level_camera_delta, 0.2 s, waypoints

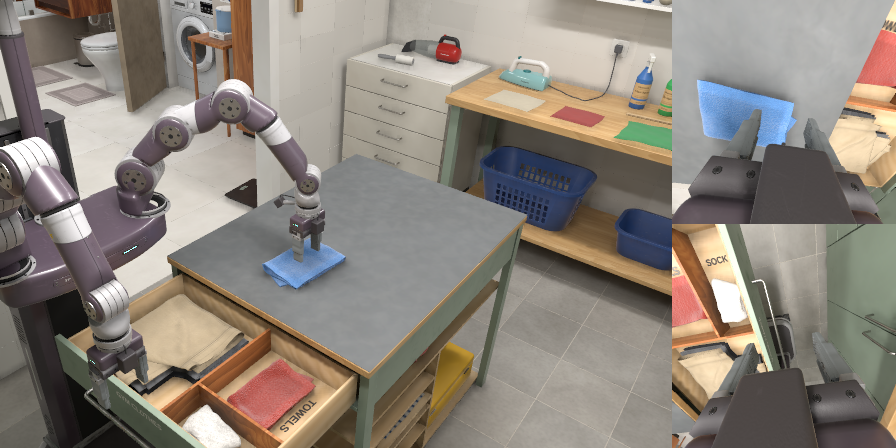R -389 931 853, 0 100 0, -61 0 -79, 78. L -41 939 1375, 0 100 0, -61 0 -79, 62. Base. Camera 1911, 2 52 85, 100 -4 0

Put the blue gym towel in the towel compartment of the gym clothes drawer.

R500500500 L504499527501500500500 B500500500
